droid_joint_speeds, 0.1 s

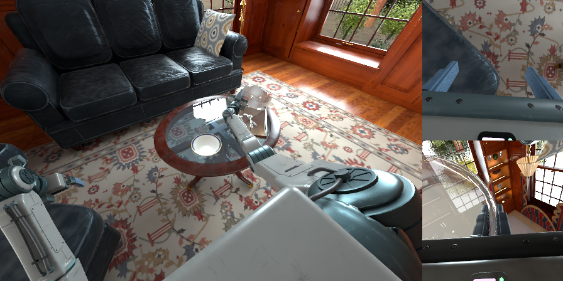R joints 39 25 42 -94 -45 -61, 761 -703 541, 49 -85 20, 84 52 14, 9. L joints 25 0 110 0 -110 0, 620 240 522, 42 0 -91, 0 -100 0, 110. Torso joints 331. Camera 122 -47 1047, 58 -38 -72, -55 -83 0

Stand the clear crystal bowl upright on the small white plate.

[-0.01, 0.01, 0.18, 0.52, 0.00, -0.44, 1.00, 0.00, 0.00, 0.00, 0.00, 0.00, 0.00, 0.00, 0.000]
